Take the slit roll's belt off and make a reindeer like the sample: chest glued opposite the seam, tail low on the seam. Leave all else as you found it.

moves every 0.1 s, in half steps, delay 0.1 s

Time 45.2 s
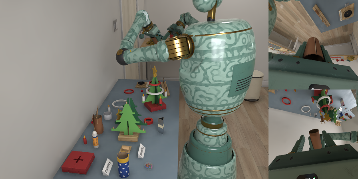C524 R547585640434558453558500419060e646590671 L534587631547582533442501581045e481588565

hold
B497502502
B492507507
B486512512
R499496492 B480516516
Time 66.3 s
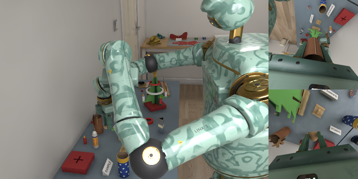C524 R462649484500600500549500413029e516588533 L488587438503582557400500504045e506588355

B500440574
B499444569
B499447566
B499453559
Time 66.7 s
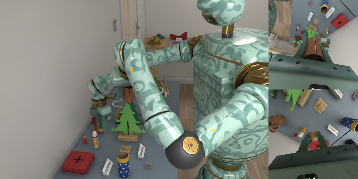C524 R456649478500600500568500427029e496588539 L492587439489582556402500480045e532588364

B499461550
B498468540
B499477529
B499486518
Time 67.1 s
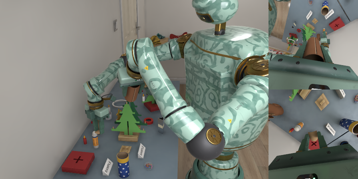C524 R454649475500600500576500435029e487588539 L494587440483582555405501469045e541588369

hold
hold
hold
hold
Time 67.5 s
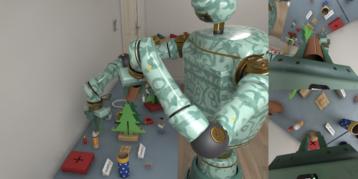C524 R454649474500600500577500437029e484588539 L495587440482582555405501467045e544588371

hold
R482500529500486500500
R461500556500472500500
R451500571500464500500
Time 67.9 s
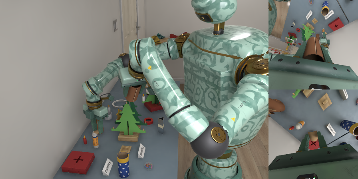C524 R450649479500600500583500444029e485589543 L495587440482582555405501467045e544588371

R455500567500466500500
R473498540500478500500
hold
hold
